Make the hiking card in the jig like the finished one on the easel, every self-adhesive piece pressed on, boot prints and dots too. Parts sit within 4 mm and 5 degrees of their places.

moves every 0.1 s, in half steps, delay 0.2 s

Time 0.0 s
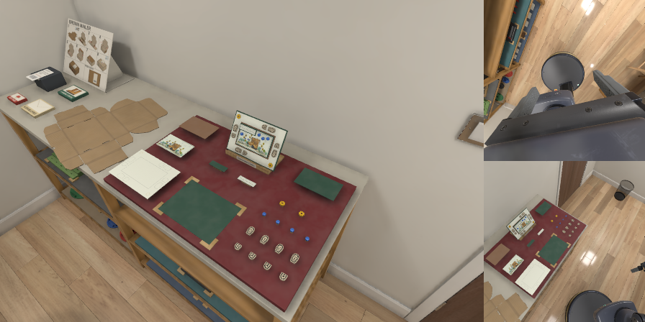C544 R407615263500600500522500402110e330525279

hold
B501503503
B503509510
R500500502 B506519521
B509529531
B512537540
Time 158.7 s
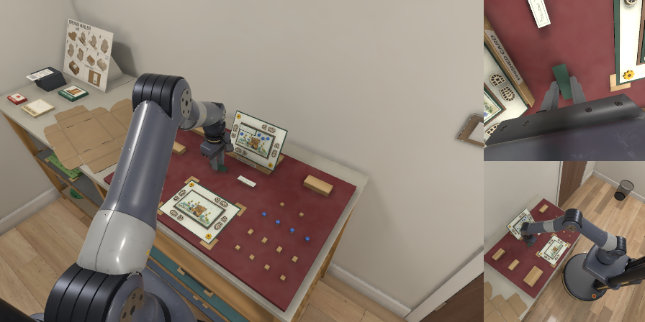C544 R479684436500600500440500420023e462574371

hold
R500490496500500500496
R498482494
R492476475
R481476455
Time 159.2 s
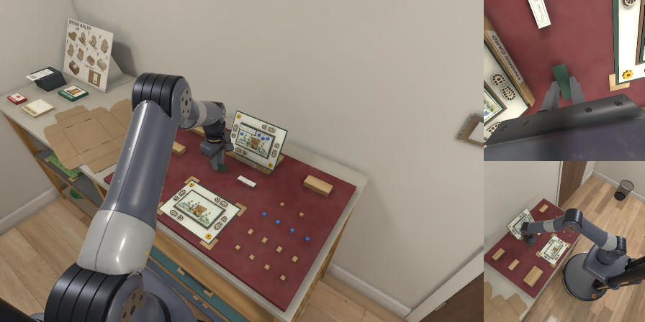C544 R479683436500600500440500420023e462573371

R469482428
R458490407
R455492397
R457494399
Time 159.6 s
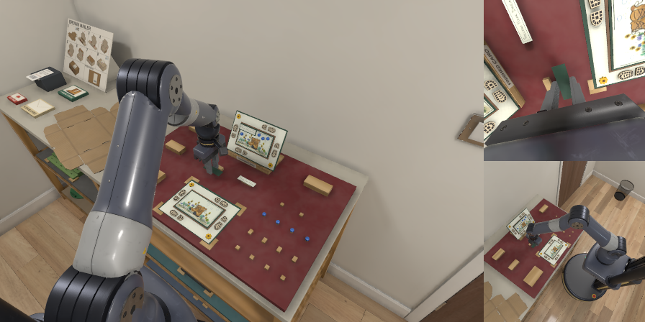C544 R473679424500600500440501420023e460564365

R462502411
R471510432
R485516459
R495516482
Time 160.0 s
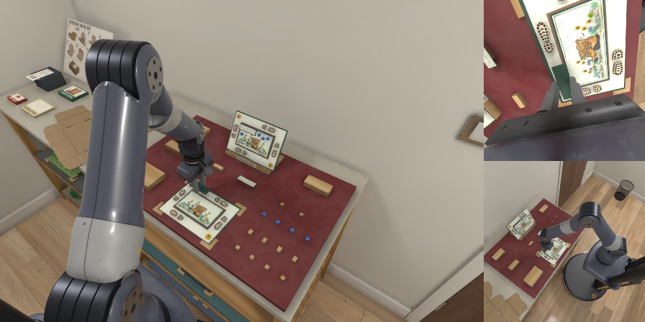C544 R464679404501600500440501420023e455552356

R500510496
hold
hold
hold
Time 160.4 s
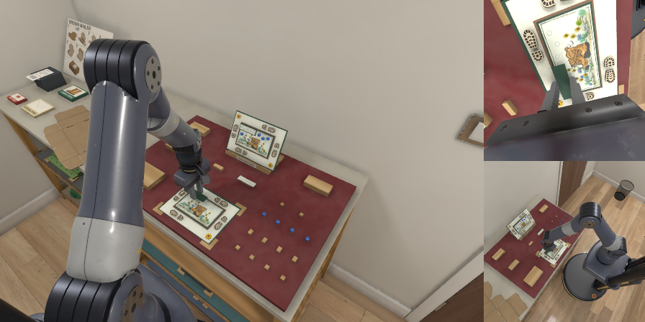C544 R463682401500600500440500420023e455552356

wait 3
R498502498
R498506498
R500508498
R500506498
R500504498
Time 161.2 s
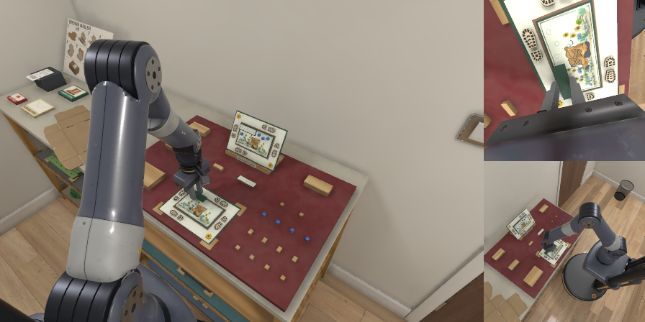C544 R463683401500600500440500420023e455552357

R500502498
hold
R500500498500500500510
R500500498500500500504
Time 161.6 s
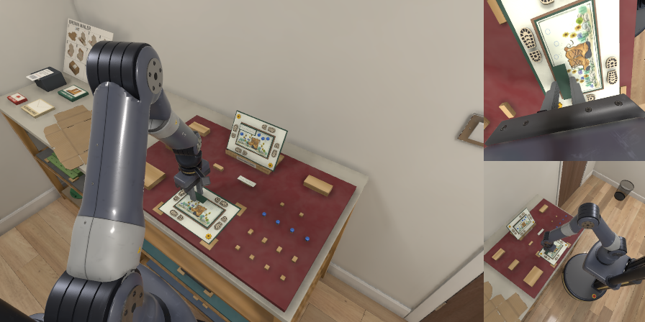C544 R463684401500600500440500420023e455553357

hold
hold
hold
hold
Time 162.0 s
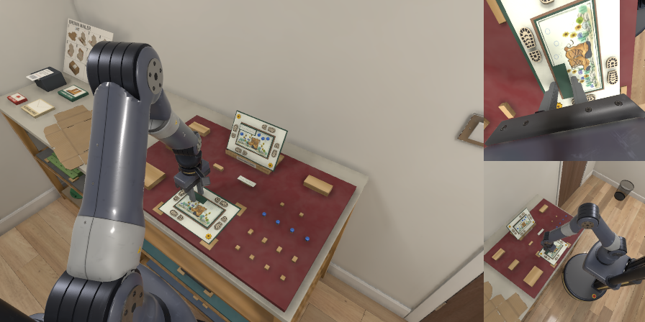C544 R463684401500600500440500420027e455553357

hold
R502494498
R500490496
R495488492
R491490485
R489498481
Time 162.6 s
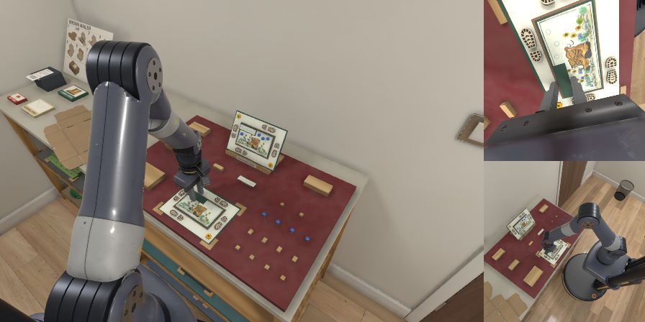C544 R463683401500600500440500420027e455553357

R491504481
R495506490
R498508496
R500508498
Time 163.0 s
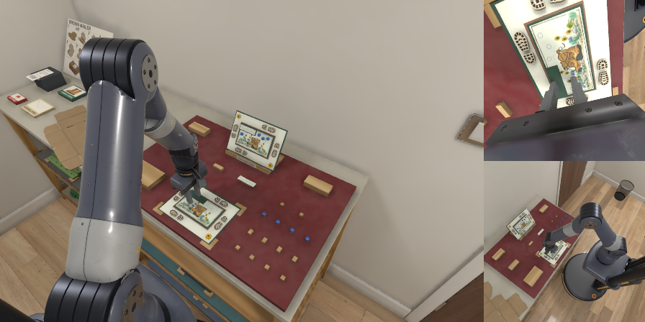C544 R461683397500600500440500420027e453551355

R500506498
hold
R500504498
hold
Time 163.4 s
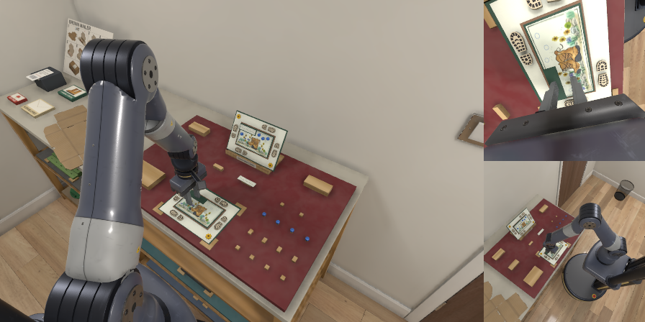C544 R460684397501600500440500420027e453552356

hold
R500492498
R502482498
R506476498
R514476503
R541480517
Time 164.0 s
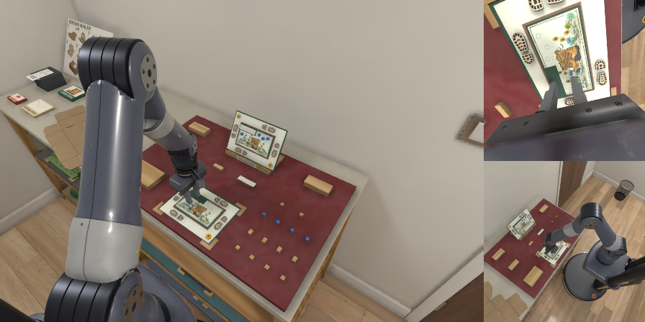C544 R460682397500600500440500420027e453551355

R572486531500500500503
R595490541
R605494545
R609496548502498500500
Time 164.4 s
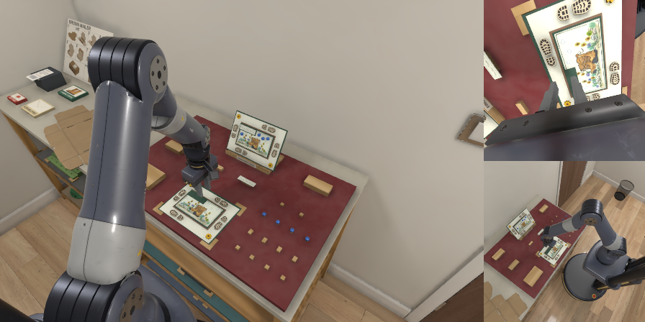C544 R472678402500600500440500420030e458551354

R605496545
R595500541
R580504534
R549510519
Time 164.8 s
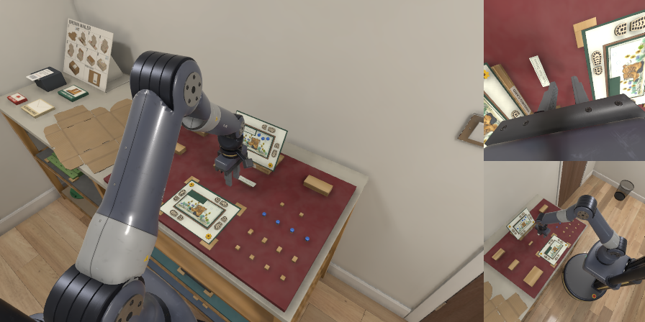C544 R496678413500600500441500419030e470558357

R522512508
R504506500
R500502498
hold
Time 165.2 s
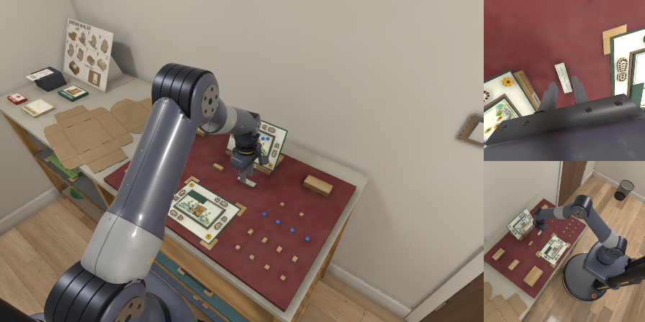C544 R505680417500600500441500419030e477565360

hold
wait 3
R500506498
R500514498500502500500
R500514498
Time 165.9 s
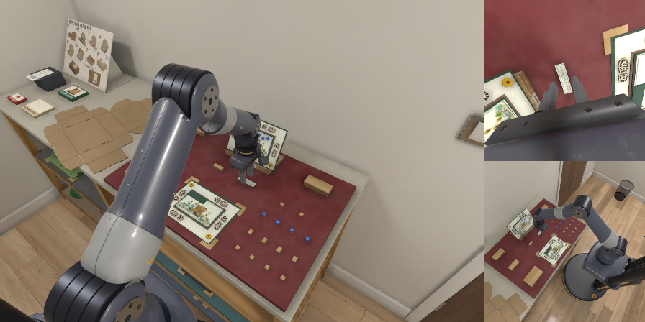C544 R505680417500600500441500419030e477565360

R500510498
R500506498
hold
R500500498
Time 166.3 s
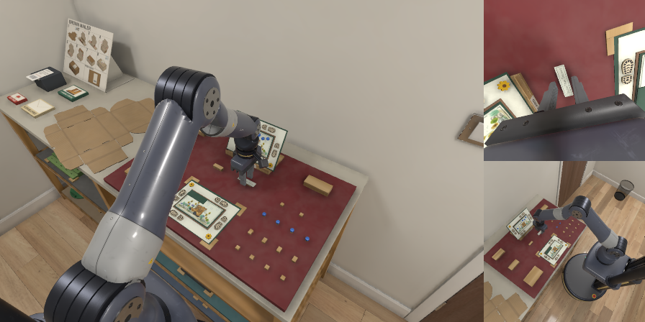C544 R505683417500600500440500420030e477567361

R500500498500500500484
hold
hold
hold
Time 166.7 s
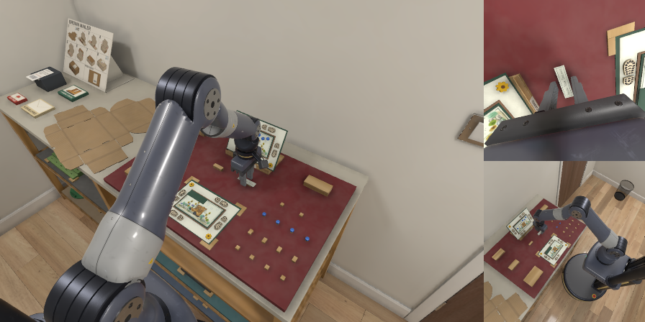C544 R505684417500600500440500420024e477567362

hold
R500498496500500500496
hold
R500498498
hold
R498496498
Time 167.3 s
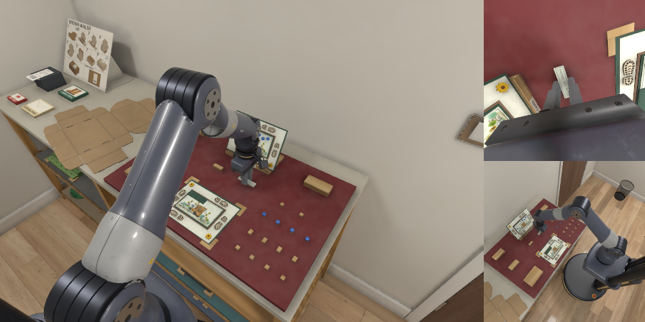C544 R505684417500600500440500420017e477567362

R498488498
R494480496
R473478486
R446478476
R418484466
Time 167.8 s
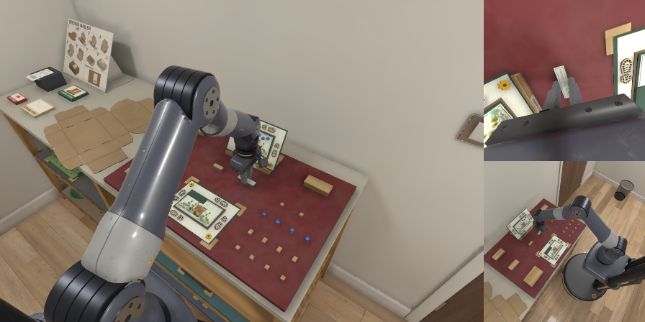C544 R504682417500600500440500420017e477566361

R399490459
R389494454
R389496454
R401502459
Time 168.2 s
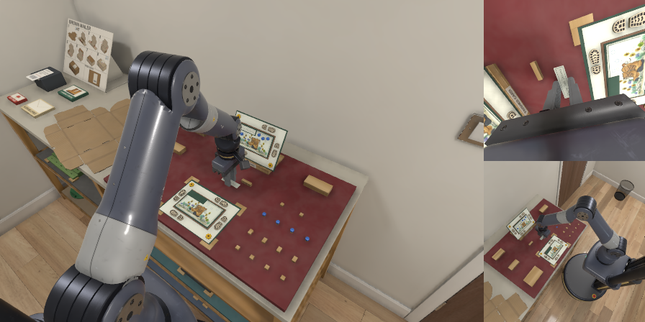C544 R488679410500600500440500420017e467557357

R418506466
R450512476
R479516488
hold
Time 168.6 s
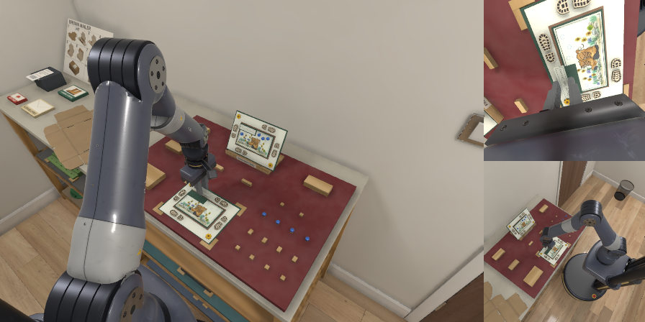C544 R466679402501600500440500420017e456551355

R500502498
hold
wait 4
R500502498
R498506500
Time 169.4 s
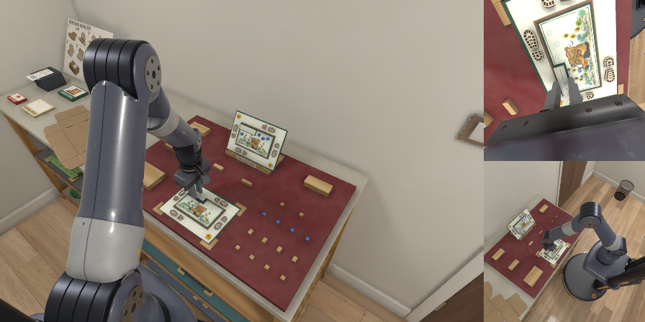C544 R463682401500600500440500420017e455552356

R498508500
R500506498
R500504498
R500502498
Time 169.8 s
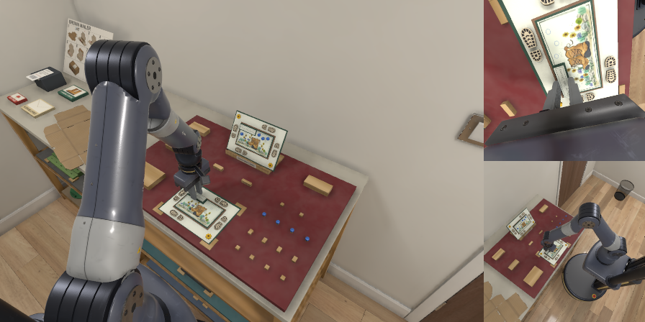C544 R463683401500600500440500420017e455552357

hold
R502500498500500500510
R502500498500500500504
R500498498
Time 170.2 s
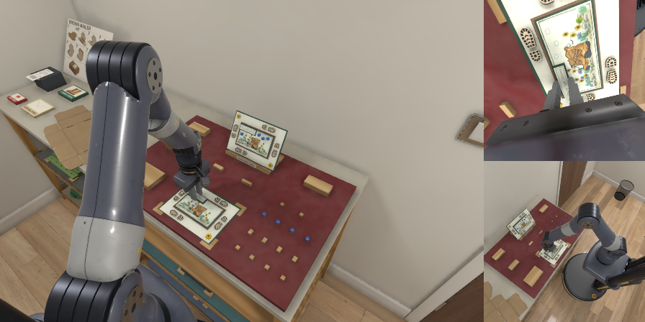C544 R463684401500600500440500420017e455553357

hold
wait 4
R500494498
R500490496
R497490492
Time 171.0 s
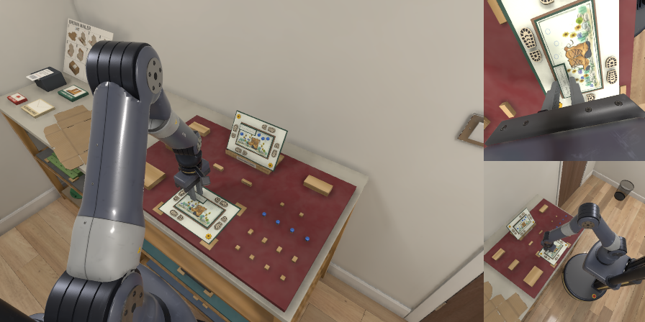C544 R463684401500600500440500420021e455553357

R493492487
R491496485
R493502485
R497506490
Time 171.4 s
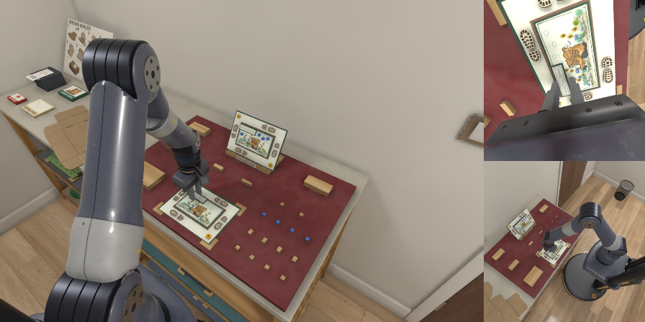C544 R462682400500600500440500420021e454551356

R498508494
R500508498
R500508498
hold
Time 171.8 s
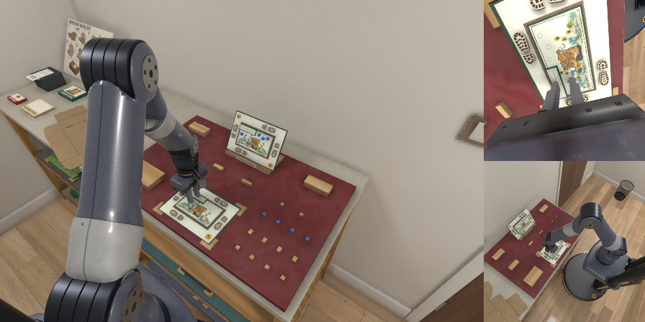C544 R461683398500600500440500420021e454551356

hold
hold
R500492498
R502482498
R506478496500496500500
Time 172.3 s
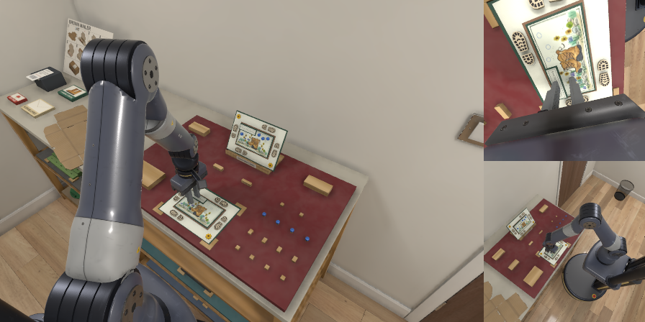C544 R461684398500600500440500420021e454552356

R515478493500488500500
R541480487500466500500
R572482479500444500503
R596488473500428500500
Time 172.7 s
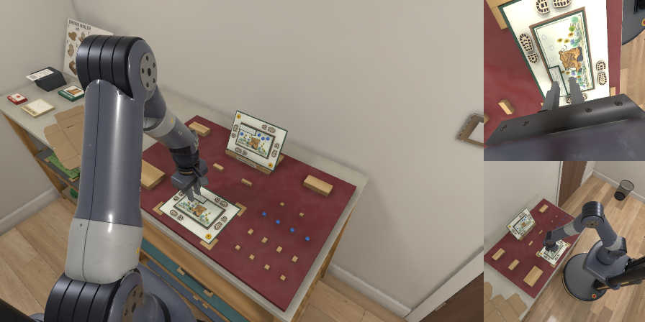C544 R462680397500600500444500417021e454549353

R606492469500416500500
R611494468500412500500
R609496466500412500500
R609498466500410498500
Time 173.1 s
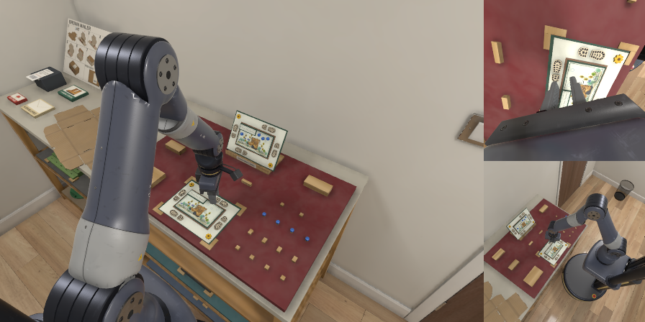C544 R482677392500600500493500400024e465548349

R606500469500412498500
R598504471500420498500
R580508476500434500500
R547512485500458500500
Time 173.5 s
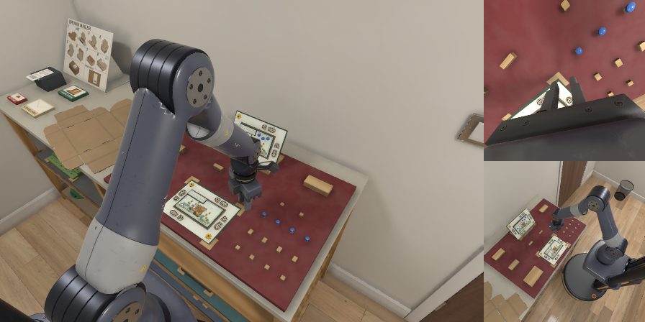C544 R506677385500600500556500417024e478549344

R519512493500482498500
R504508498
hold
hold
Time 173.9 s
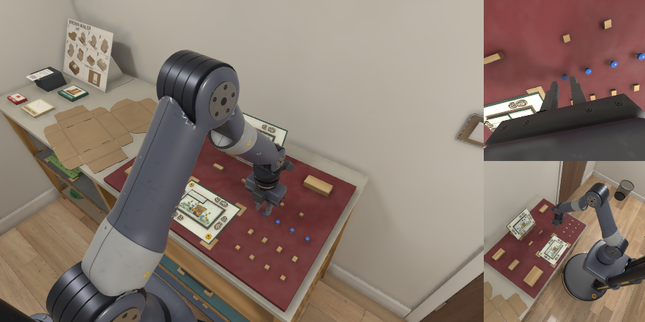C544 R518679382499600500580501441024e485553343

R498498498
hold
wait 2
R500508498
R500516496
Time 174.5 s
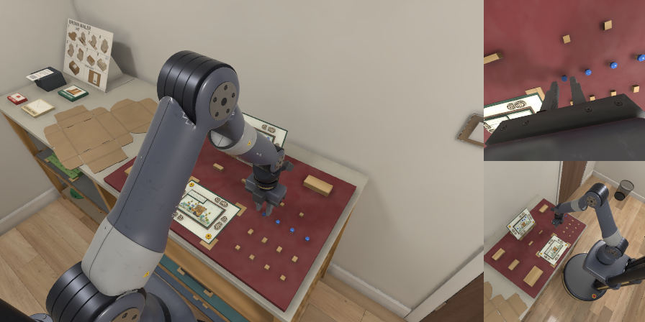C544 R518680382500600500581500441024e485553343

R500518498
R498516498
R498510498
R500504498
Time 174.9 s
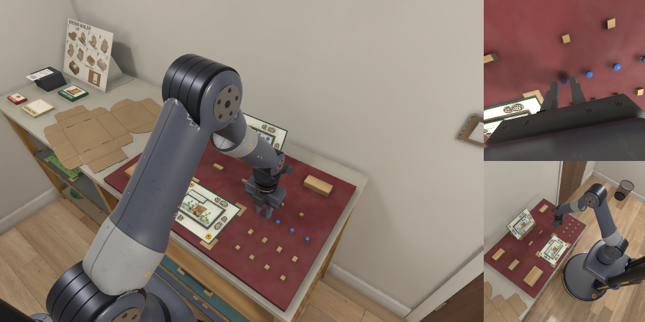C544 R518683382500600500581500441024e487555344

R500502498
hold
hold
R500498498500500500485
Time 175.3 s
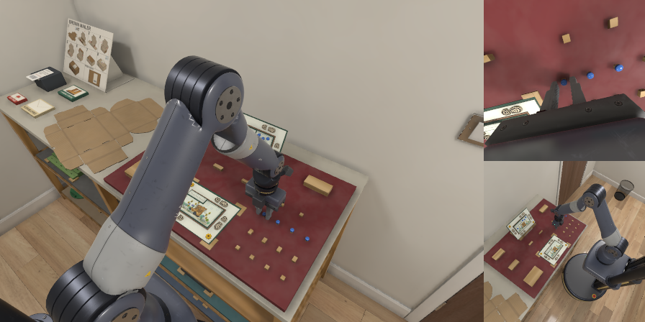C544 R518685381500600500581500441024e487556345

hold
hold
hold
R500498500500500500497
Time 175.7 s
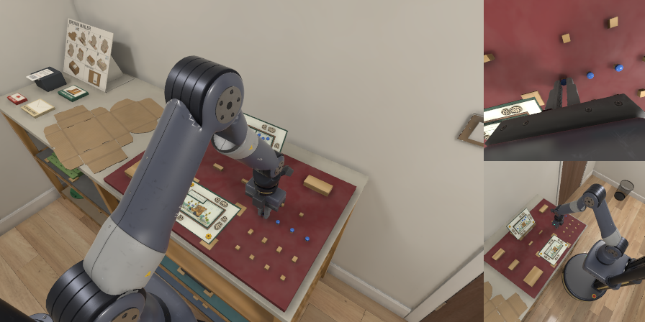C544 R518685381500600500581500441011e487556345

hold
R498500498
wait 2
R498488498
R494478500
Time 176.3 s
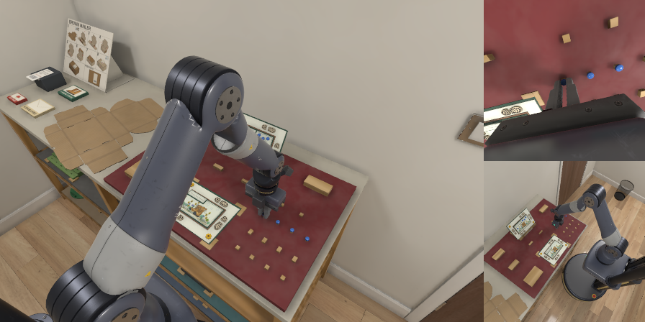C544 R518685381500600500581500441010e487556345

R470474506
R439476516
R406484523
R386492528
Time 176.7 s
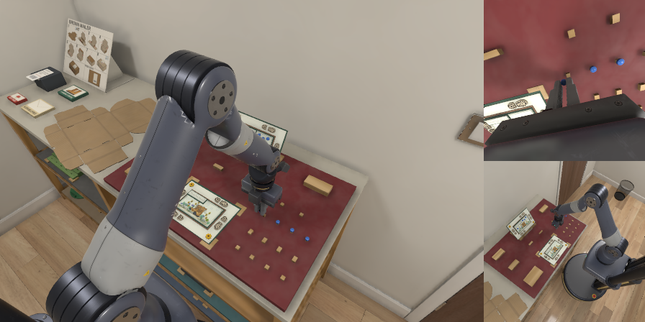C544 R513680383500600500580500441010e484553344

R376496529
R378496529
R375496531
R379498532
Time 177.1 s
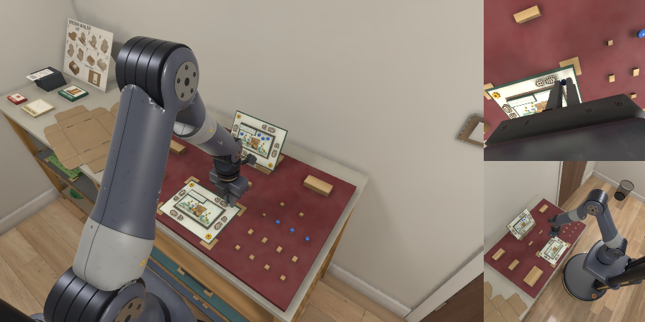C544 R488679389500600500581500441010e471549348

R384500528
R398504525
R433512517
R471516508
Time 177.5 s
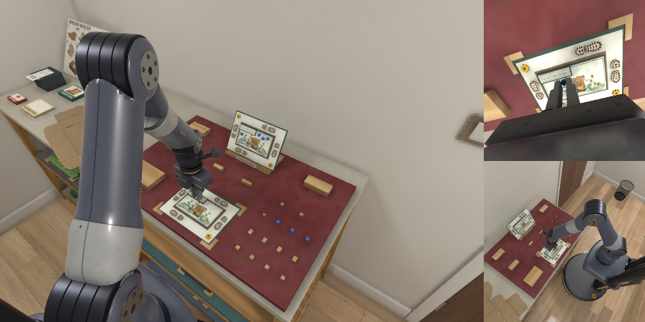C544 R462679396501600500581499441010e455548352

R492510501
hold
hold
hold
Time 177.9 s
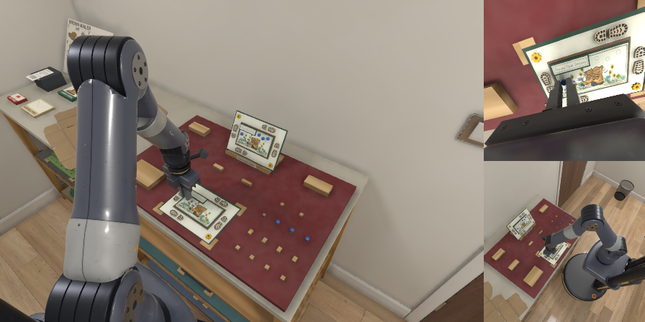C544 R455681398500600500580500441010e450550355

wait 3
R500504498
R500508498
R500510498
R502510498
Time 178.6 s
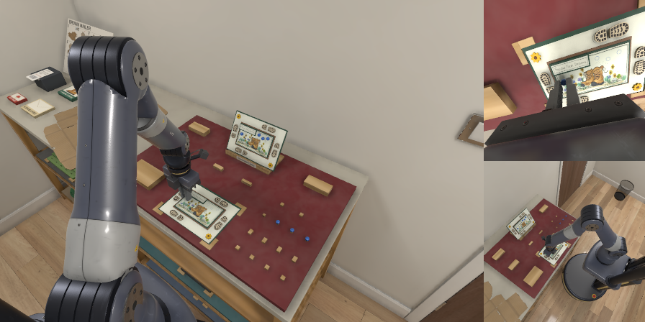C544 R455682398500600500581500441010e450550355

R502508498
hold
R500500498
R500500498500500500504
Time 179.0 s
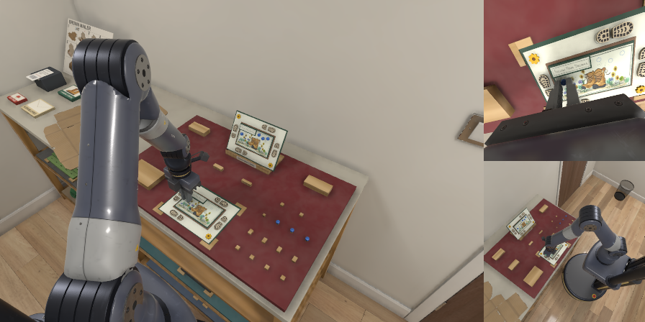C544 R455684398500600500581500441010e450552356

hold
R500498498
hold
hold
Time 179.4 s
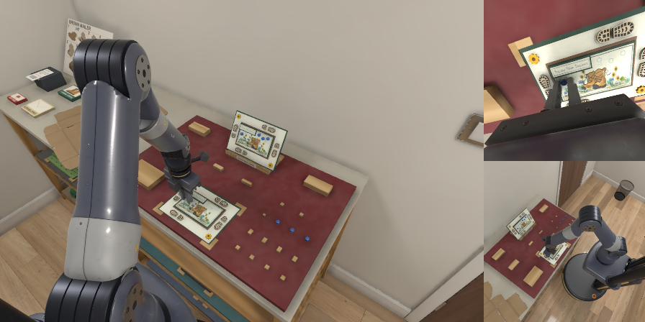C544 R455684398500600500581500441014e450552357

hold
R500490498
R502480496
R506482494
R510490495
R514498495
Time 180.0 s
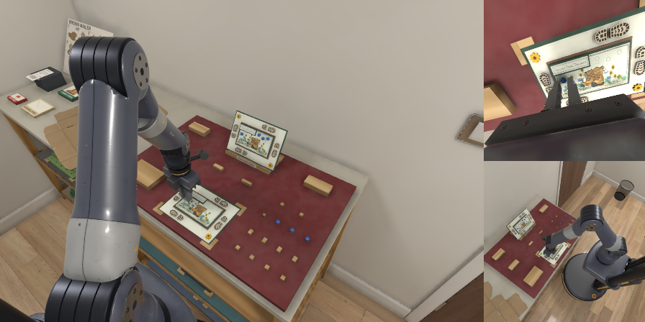C544 R455682398500600500581500441014e450551355

R514504495
R508506495
R502508496
R500508498
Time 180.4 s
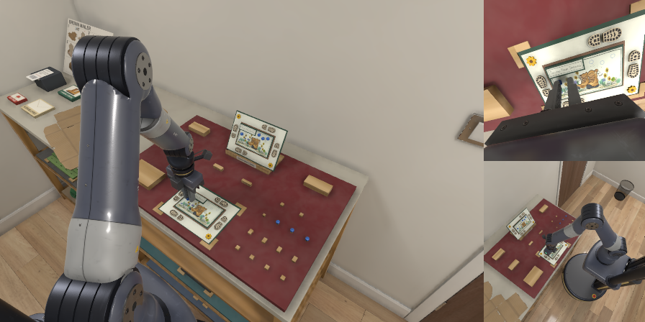C544 R458682397500600500580500441014e452550355

R500506500
hold
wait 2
R500494498
R502482498
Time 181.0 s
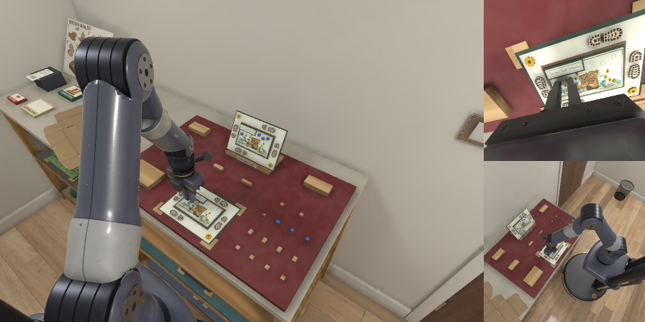C544 R458683397500600500581500441014e452551355

R512476495500492500500
R529480490500482500500
R564484478500460500500
R599488467500436500510
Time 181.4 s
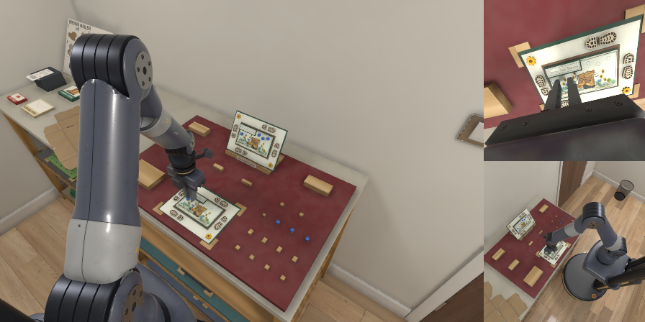C544 R460680396500600500583500444014e452549353

R619492460500426500500
R625494461500422498500
R625494461500420498500
R627496459500416498500
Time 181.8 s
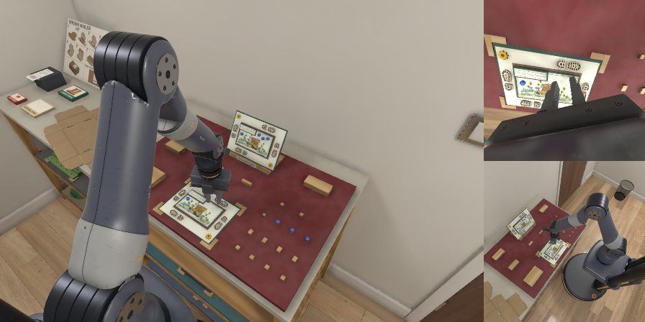C544 R481677389499600500599501488024e463547348

R625498459500418498500
R623500459500420498500
R617502462498424498500
R603506467498432498500
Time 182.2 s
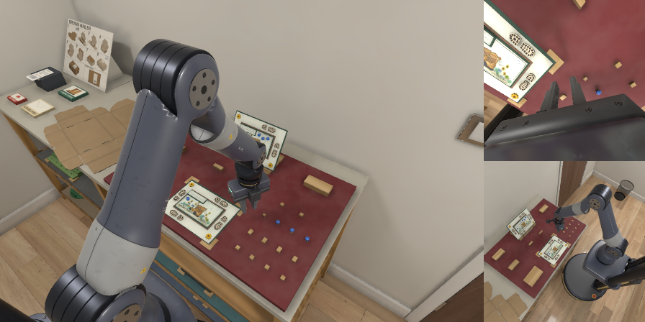C544 R509677381500600501588500548024e478548342

R568512479500456500500
R529516490500480500500
R508510497
R500502498500498498500
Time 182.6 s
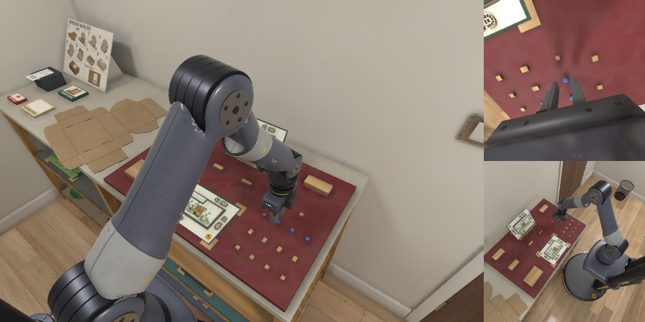C544 R528679375499600500561500579024e490553339

hold
hold
hold
hold
hold
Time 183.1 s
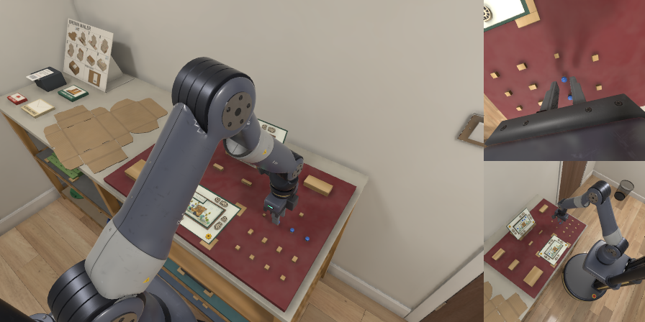C544 R528680375500600500559500581024e491554339

hold
R500508500
R500516500
R500518498
R500516498
R500510498
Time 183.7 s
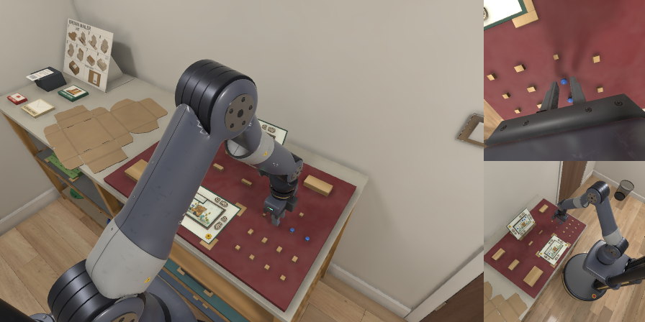C544 R528682375500600500559500581024e492555340

R500504498
hold
hold
R498500500500500500484
